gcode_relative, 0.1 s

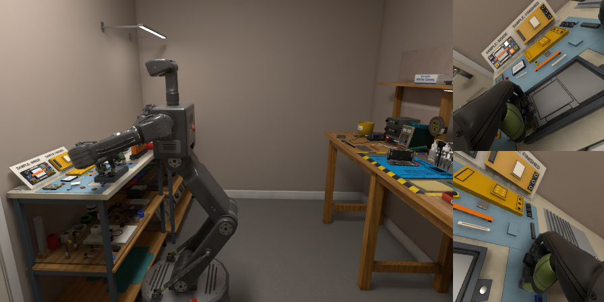R 421 -199 -4, 0 -1 -100, 92 -39 0, 19, tips 17 23 106, 17 71 108, 6 43 74, -10 40 66, -22 39 60. L 380 57 24, 0 0 -100, -100 1 0, 6, tips 18 -31 107, 18 -60 109, 6 -45 63, -10 -43 56, -22 -42 51. Base. Camera -300 1425 518, 4 -97 -25, -100 -4 -1

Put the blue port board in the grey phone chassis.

T1 G91 G1 X0.0 Y0.0 Z0.0 A0.0 B0.0 C0.0 S20.4
T2 G91 G1 X0.0 Y0.0 Z0.0 A0.0 B0.0 C0.0 S7.9
T2 M100 (thumb) -0.1 2.5 1.1
T2 M100 (index) -0.1 -2.5 0.5
